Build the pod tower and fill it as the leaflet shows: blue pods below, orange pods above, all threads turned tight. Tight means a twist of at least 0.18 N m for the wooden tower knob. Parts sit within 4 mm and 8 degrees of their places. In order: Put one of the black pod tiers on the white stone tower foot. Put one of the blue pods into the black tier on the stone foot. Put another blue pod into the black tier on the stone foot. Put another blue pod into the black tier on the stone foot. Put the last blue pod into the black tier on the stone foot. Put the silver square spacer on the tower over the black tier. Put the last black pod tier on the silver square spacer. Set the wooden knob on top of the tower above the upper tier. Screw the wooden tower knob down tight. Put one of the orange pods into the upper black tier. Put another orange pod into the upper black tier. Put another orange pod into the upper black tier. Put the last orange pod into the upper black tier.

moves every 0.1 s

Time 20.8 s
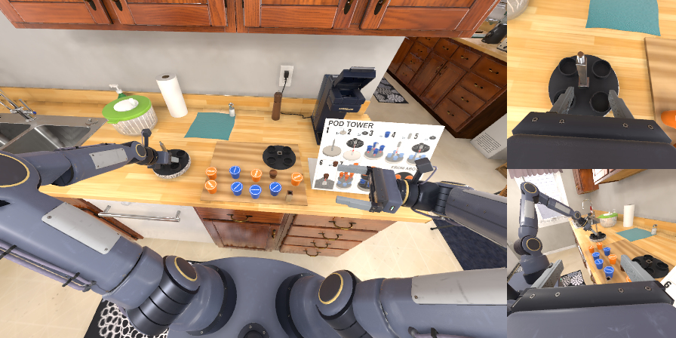C550 R557598319407518533534507594110e581536249 L404644379504580560600501493066e402551282

L548494477495506501500
L552499478495506501500
L551500479495506502500
L552500479494506502500
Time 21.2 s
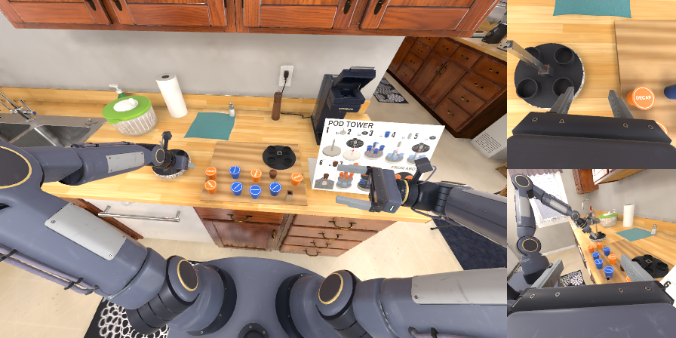C550 R557598319407518533534507594110e581536249 L425643371507584553599502484066e412544280

L551500479494506501500
L553500478495506501500
L552500479495506501500
L552500479495507501500
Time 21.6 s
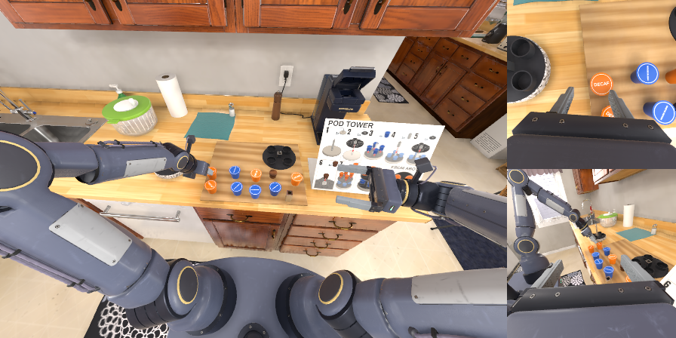C550 R557598319407518533534507594110e580536249 L447643362510588546597502475066e419540280

L551500479495506501500
L551500478494506501500e509499509
L552500478494506501500e509501513
L552500479495506501500
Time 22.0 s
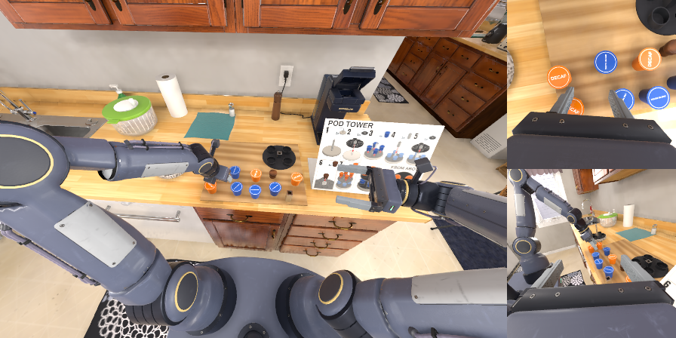C550 R557598319407518533534507594110e581536249 L469643354511592538594502467066e423540283

L552500479495507501500
L550500479495506501500
L549500479495506501500
L546499481495506501500
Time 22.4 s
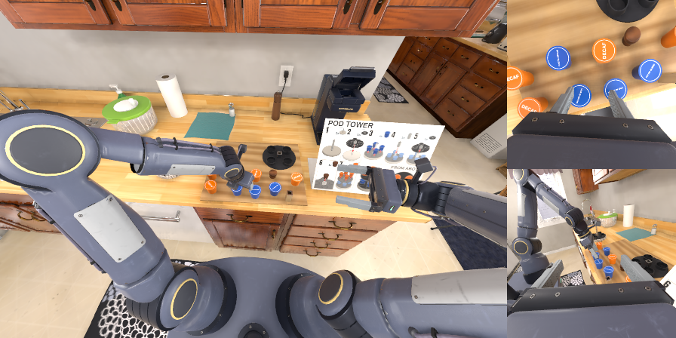C550 R557598319407518533534507594110e580536249 L490644346512595530591501458066e431540291

L538499484496505500500
L527499488497503500500
L513499493
L503500497
